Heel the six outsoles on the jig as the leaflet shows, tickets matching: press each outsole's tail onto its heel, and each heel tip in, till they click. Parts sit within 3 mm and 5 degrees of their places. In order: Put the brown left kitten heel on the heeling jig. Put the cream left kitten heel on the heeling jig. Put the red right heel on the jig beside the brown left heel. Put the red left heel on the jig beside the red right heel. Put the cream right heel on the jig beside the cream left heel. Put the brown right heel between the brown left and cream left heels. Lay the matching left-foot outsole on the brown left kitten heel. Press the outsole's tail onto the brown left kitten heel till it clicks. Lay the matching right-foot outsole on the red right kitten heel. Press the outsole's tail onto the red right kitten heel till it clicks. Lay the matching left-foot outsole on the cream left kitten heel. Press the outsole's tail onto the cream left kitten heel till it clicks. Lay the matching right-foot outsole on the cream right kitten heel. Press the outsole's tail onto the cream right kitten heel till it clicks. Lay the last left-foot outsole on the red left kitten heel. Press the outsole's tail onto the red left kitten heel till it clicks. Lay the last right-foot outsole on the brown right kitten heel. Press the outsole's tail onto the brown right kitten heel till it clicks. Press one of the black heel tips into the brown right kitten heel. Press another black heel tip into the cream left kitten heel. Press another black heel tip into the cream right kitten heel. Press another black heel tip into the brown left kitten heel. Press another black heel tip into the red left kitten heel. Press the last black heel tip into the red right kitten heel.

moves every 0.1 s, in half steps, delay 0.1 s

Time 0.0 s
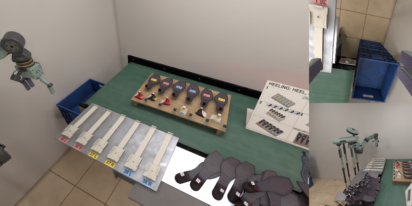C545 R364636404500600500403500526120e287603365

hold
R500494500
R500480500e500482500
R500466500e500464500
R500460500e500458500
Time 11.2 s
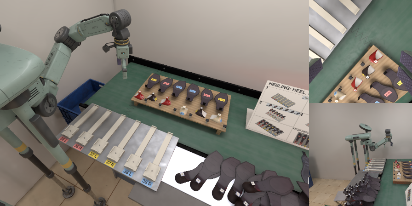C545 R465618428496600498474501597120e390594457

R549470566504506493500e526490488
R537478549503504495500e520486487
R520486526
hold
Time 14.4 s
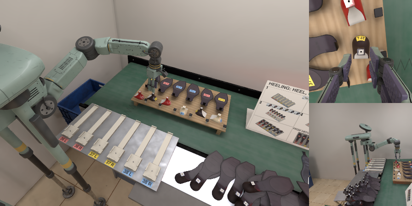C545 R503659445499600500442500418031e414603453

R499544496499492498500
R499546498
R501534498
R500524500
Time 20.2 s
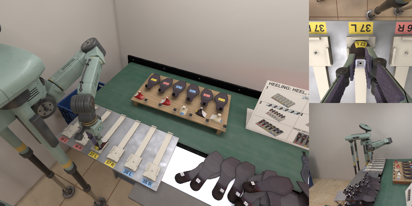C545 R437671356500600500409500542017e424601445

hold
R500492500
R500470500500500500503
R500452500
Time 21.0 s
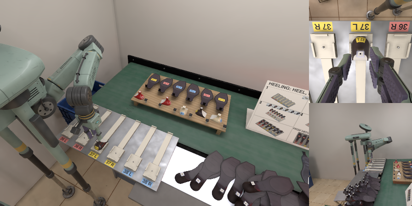C545 R437660356501600500409500542032e422598445

R500500500499500502500
hold
B499499498
B496496489
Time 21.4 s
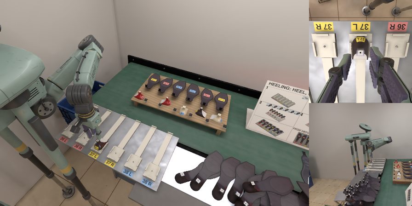C545 R437659356500600500409500542032e422598445

B490492474
B483488459
B478484447
B475481439
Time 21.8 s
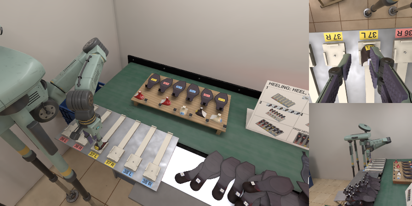C545 R441659346500600500413500549032e432598436

B474480434
B473480432
B473480434
B476482442
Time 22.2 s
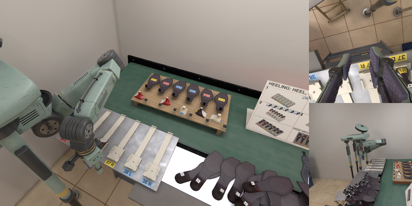C545 R448659315500600500424500565032e458598405

B480485449
B485489461
B491493476
hold
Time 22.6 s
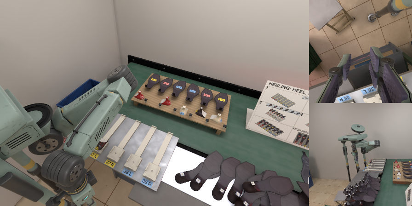C545 R449659290500600500435499576032e472598377

hold
B500500500
hold
hold
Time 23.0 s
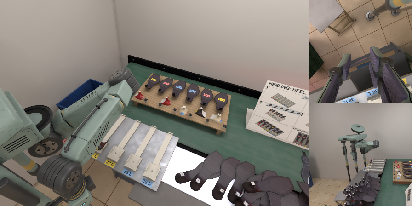C545 R449659288500600500436500577032e474598375

hold
hold
hold
R517500521500498500500
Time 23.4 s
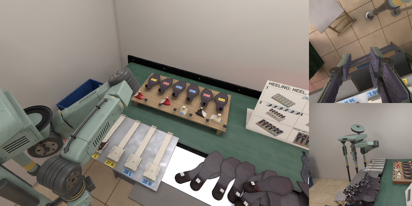C545 R449659287500600500437500577032e474598374

R535500546500494500500
R551500567500492500500
R560500578500492500500
R564500581500492500500
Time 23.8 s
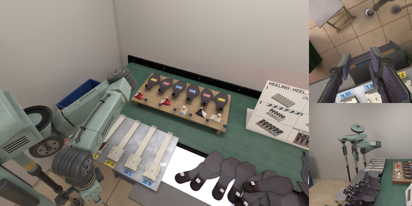C545 R456659296499600500434500575032e469603385

R565500583502490499500
R565500583502490499500
R565500583502492499500
R565500583502492499500e440508547
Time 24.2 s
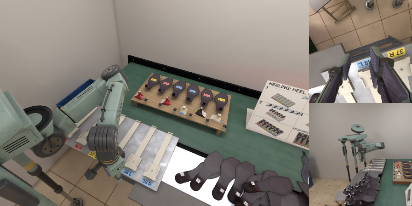C545 R470659314499600499429500570032e457612402

R565500583502490499500e434484541
R563500583502490499500e446494532
R565500583501490498500e461510523
R567500584500490500500e462496519
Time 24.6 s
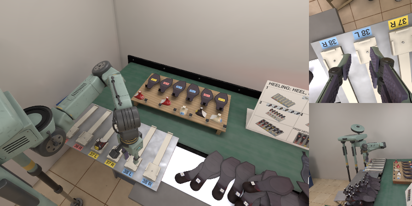C545 R484659332499600500424500565032e444613411

R566500581502492499500e464476511
R565500583502492499500e475486508
R564500581501490498500e488502505
R564500581501490498500e495508505
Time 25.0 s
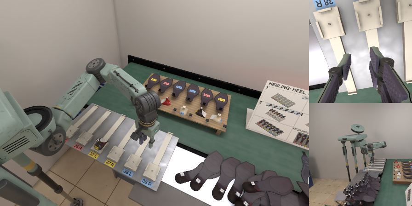C545 R499659351499600500420499560032e437612415

R565500583502490499500e502506501
R567500584502492499500e511506497
R566500581502492499500e514504495
R566500581502490499500e519504492
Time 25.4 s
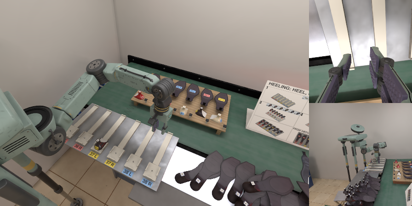C545 R513659369499600499416499554032e437614415

R566498581502490499500e521500489
R566500581501492498500e531502485
R566500581502492499500e534502482
R567500584502490499500e539502477
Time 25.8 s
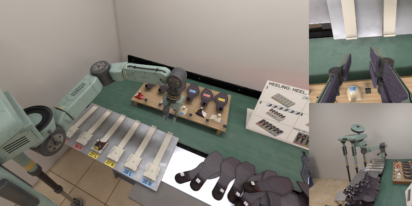C545 R525659384499600499413499549032e442615413

R568498582503490497500e549498471
R568500582502490499500e555502463
R567500577502492499500e562502454
R552504561503494497500e556502459
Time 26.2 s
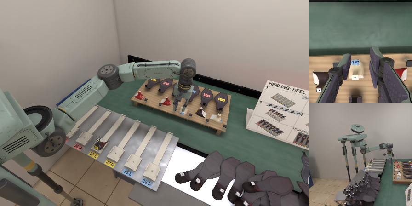C545 R541659405499600499409499542032e453615406

R540502545503494497500e545500462
R523502524
hold
hold
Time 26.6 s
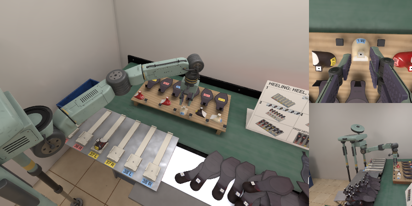C545 R549660416499600499408499538032e463616398

R502498499
R502502499
R499522502
R498544506500502500500
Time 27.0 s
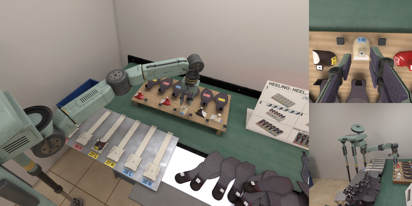C545 R549660416500600500408500538032e463616398

R499548504
R500536500
R500524500
R499516502501500498475
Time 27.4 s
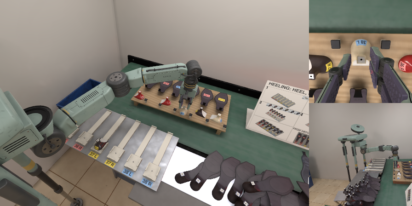C545 R549668416500600500408500539032e461621401

R500510500
hold
hold
hold
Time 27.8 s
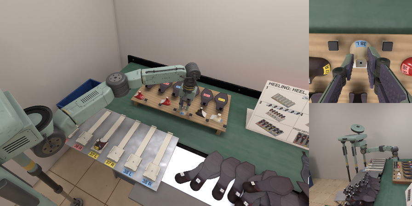C545 R549671417501600501408500539020e460622402

hold
R500500500
hold
hold
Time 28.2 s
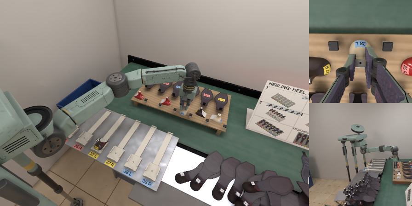C545 R549671416501600500408500539015e460622402

R500472500
R498444499499500502500
R492430492e501460488
R485434479e485460500
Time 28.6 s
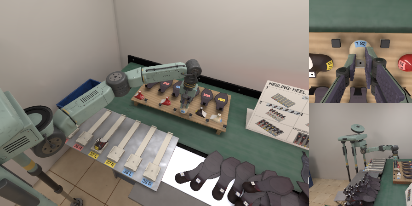C545 R549665416500600500408500539015e461619400

R464450456e458470526
R443472434e437486546
R433488423e435494545
R432494418498502501500e445496535
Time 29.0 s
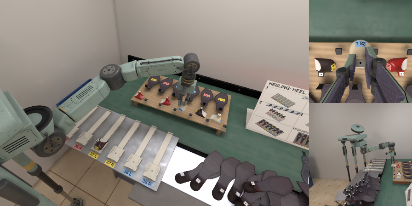C545 R541654407501600501408500539015e453613406

R434498419e449494528
R431500416
R431500416
R432500418498502501500e469498515
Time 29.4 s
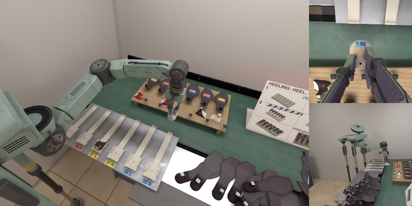C545 R526653389501600501408500540015e441612413

R432500418e473490509
R434500419e478492507
R433500416e484494504
R434500419497502503500e491494502
